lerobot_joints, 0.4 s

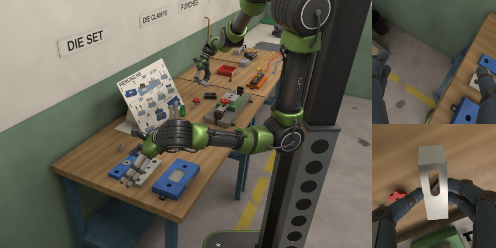R joints 80 40 36 32 -94 53, 231 -776 104, 0 -8 -100, -74 -67 6, 29, tips 0 -22 144, 12 25 146, -12 25 146. L joints 15 -9 114 50 -80 61, 540 231 231, 67 0 -74, 0 -100 0, 126, tips 0 75 145, 12 -74 147, -12 -74 147. Torso joints 829. Base. Camera 399 1057 869, -4 -86 -50, -100 3 3
{"right_j1.pos": 80.4, "right_j2.pos": 39.6, "right_j3.pos": 35.5, "right_j4.pos": 32.0, "right_j5.pos": -93.7, "right_j6.pos": 53.1, "right_grip.pos": 23, "right_thumb_x.pos": 0.0, "right_thumb_y.pos": -21.8, "right_thumb_z.pos": 143.8, "right_index_x.pos": 11.5, "right_index_y.pos": 24.8, "right_index_z.pos": 145.9, "right_middle_x.pos": -11.5, "right_middle_y.pos": 24.8, "right_middle_z.pos": 146.2, "left_j1.pos": 15.2, "left_j2.pos": -9.0, "left_j3.pos": 113.9, "left_j4.pos": 50.1, "left_j5.pos": -80.1, "left_j6.pos": 61.3, "left_grip.pos": 100, "left_thumb_x.pos": 0.0, "left_thumb_y.pos": 75.2, "left_thumb_z.pos": 145.4, "left_index_x.pos": 11.5, "left_index_y.pos": -74.1, "left_index_z.pos": 146.5, "left_middle_x.pos": -11.5, "left_middle_y.pos": -74.1, "left_middle_z.pos": 146.5, "t1.pos": 829.1, "forward.pos": 0.0, "left.pos": 0.0, "turn_left.pos": 0.0}

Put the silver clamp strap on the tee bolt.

{"right_j1.pos": 85.8, "right_j2.pos": 40.1, "right_j3.pos": 35.3, "right_j4.pos": 12.4, "right_j5.pos": -105.0, "right_j6.pos": 17.1, "right_grip.pos": 12, "right_thumb_x.pos": 0.0, "right_thumb_y.pos": 3.2, "right_thumb_z.pos": 132.4, "right_index_x.pos": 11.5, "right_index_y.pos": 1.1, "right_index_z.pos": 137.7, "right_middle_x.pos": -11.5, "right_middle_y.pos": -0.1, "right_middle_z.pos": 136.4, "left_j1.pos": 15.2, "left_j2.pos": -8.9, "left_j3.pos": 113.8, "left_j4.pos": 50.1, "left_j5.pos": -80.1, "left_j6.pos": 61.3, "left_grip.pos": 100, "left_thumb_x.pos": 0.0, "left_thumb_y.pos": 75.2, "left_thumb_z.pos": 145.4, "left_index_x.pos": 11.5, "left_index_y.pos": -74.1, "left_index_z.pos": 146.5, "left_middle_x.pos": -11.5, "left_middle_y.pos": -74.1, "left_middle_z.pos": 146.5, "t1.pos": 829.2, "forward.pos": 0.1, "left.pos": 0.0, "turn_left.pos": 0.0}
